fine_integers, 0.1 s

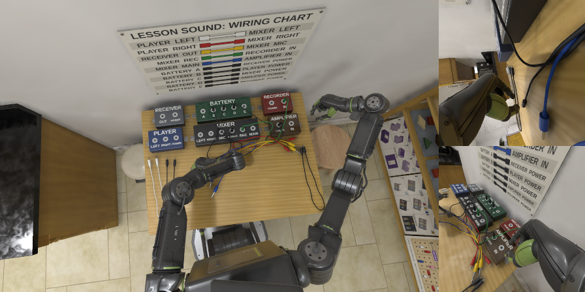R 501 -479 1014, -18 39 -90, 91 42 0, 6, tips 15 32 124, 15 62 125, 7 44 74, -10 40 66, -22 39 59. L 408 68 861, -45 65 -61, -81 -59 -3, 6, tips 15 -32 124, 15 -62 126, 6 -43 74, -10 -40 66, -22 -39 60. Base. Camera 283 -8 1965, 21 -5 -98, -26 -96 0
50070,-47922,101368,-14823,-23094,-3370,592,1491,3182,12424,1536,6168,12523,654,4379,7437,-986,4011,6622,-2151,3928,5940,40822,6812,86140,-22256,11093,10792,579,1522,-3174,12424,1530,-6177,12559,637,-4330,7422,-957,-4040,6628,-2152,-3928,5964,0,0,0

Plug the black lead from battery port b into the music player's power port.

50066,-47920,101388,-14826,-23093,-3362,586,1488,3168,12477,1563,6179,12585,651,4370,7437,-990,4016,6639,-2132,3928,5942,40898,6889,84294,-22257,11095,10771,597,1488,-3184,12429,1515,-6206,12553,632,-4330,7431,-957,-4042,6637,-2157,-3933,5881,-1,-3,-3
